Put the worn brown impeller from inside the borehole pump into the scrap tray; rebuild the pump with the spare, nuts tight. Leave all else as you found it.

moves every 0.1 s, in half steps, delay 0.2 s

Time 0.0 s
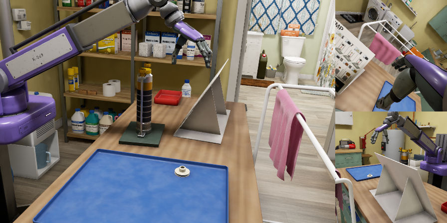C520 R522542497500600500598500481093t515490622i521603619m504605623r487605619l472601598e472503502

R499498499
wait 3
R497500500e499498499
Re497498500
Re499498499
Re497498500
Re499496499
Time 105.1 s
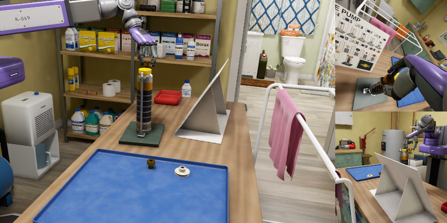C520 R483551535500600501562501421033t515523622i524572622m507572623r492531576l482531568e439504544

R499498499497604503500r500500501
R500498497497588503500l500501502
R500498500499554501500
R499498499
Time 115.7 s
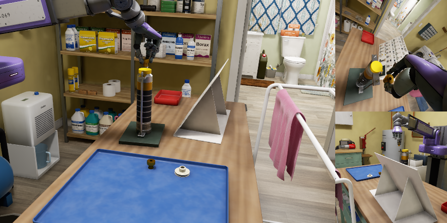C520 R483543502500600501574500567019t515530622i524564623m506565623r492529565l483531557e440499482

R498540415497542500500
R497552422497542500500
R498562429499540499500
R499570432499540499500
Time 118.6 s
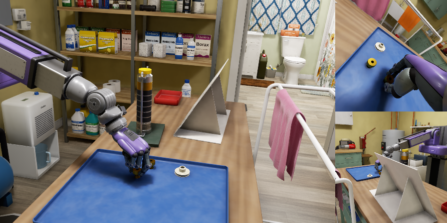C520 R483615444500600500591500459019t514529622i523563623m506564622r492529565l483531557e433557460

R499500499
Rt502516495i499492498m500495499
Rt502512496i499494498m500496499
Rt501504499i500498500m500499500r500500499
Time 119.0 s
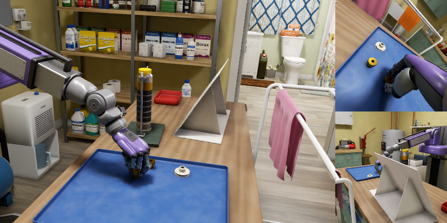C520 R483615444500600500591500459019t514529622i524563623m506564622r492529565l483531557e433557460

R499500499503500500500t500499500i500499500m500500499r500500499
Rt500499500i499500500r499500500
R499500499503500500500t500499500i499500500m500501499r499500500
R497500500501500499500t500499500i499501500m500501500r500500499
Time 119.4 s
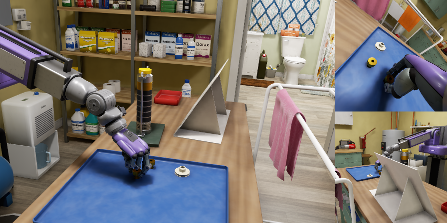C520 R483615444500600501591500459022t514528622i524565623m506565622r492529565l483531557e433557460

R497496500503500497500t500497500i500503500m500503500r500500499
R500480500501500499500t500494500i500508500m500506501r500500503l500500503
R500462500499500501500t501496500r500501507l499500505
R500446500496500502500t501498500i500504500r500501505l499501510
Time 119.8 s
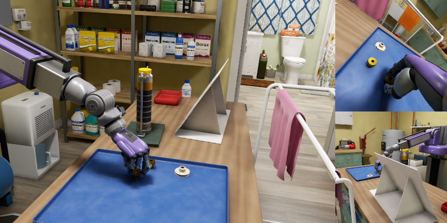C520 R482615444501600503591500459026t514526622i523567623m506567622r492529565l483531557e433557459

R500438500496500502500r500501503l500500505
R497444500r499501503l500501505
R497456500m501500500r499501503
R499474499r499501503
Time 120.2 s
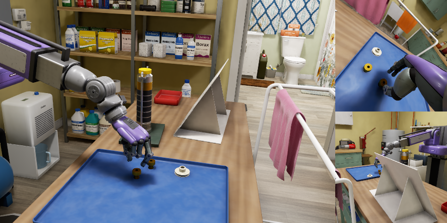C520 R483603444500600500591500459034t514523622i523572623m506572623r492530572l482531565e433547460

R499490499r500501503l500501502
Rr500501503l500501502
hold
Rr500500502l500500503
Ri500501500
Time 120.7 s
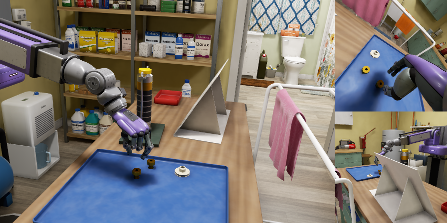C520 R482600444500600500591500459034t514523622i523572623m507572623r491532577l482533569e432544460

Rt500493501i500509500m500505501r499501506l500500503
Rt500481502i499521499m499516502r498512526l500502513
Rt500472501i498527497m498527501r497534541l494526532
Rt501474499i498522496m497527499r498561536l491551532
Rm498519498r498561517l491559516
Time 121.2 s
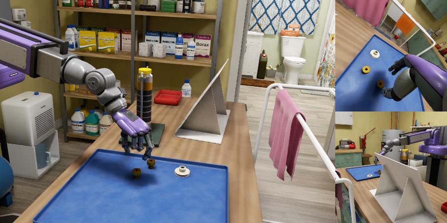C520 R482600444500600500591500459067t514506624i522591622m506587625r489542603l481536585e433544460

Rr499538502l493546498
Ri500502499r499519496l499521494
Rl500510496
R499490507t500503500i500497501m500496500r500501499l501498501
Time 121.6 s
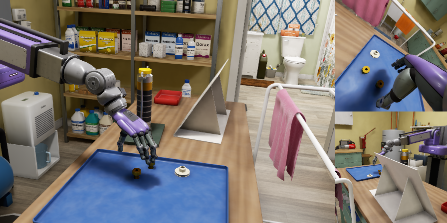C520 R482600444500600500591500459093t515491622i521603619m504605623r488601621l470597601e433544460

R499474518500498500500t500507500i500493502m500493500r500495500l501494503
R499452535500496500500t500510500i500490503m500490500r500491500l501492504
R497432552500494500500t500510499i500491502m500489500r500489500l500498501
R497418564500492500500t500501500i500501500m500499500r500495499
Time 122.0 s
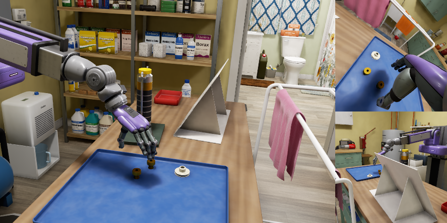C520 R483595448500600500592500460086t515497622i521597621m504599623r488599620l472593603e432540463

R497412569500490500500t500507500i500497500m500497500r500496500l500499500
R497410572500488500500t500502500i500498501m500498500r500500499
R497410572500490500500i500501500m500499500r500499500
R497408572501490501500t499500500i500498501m500498500r500499500l500498501
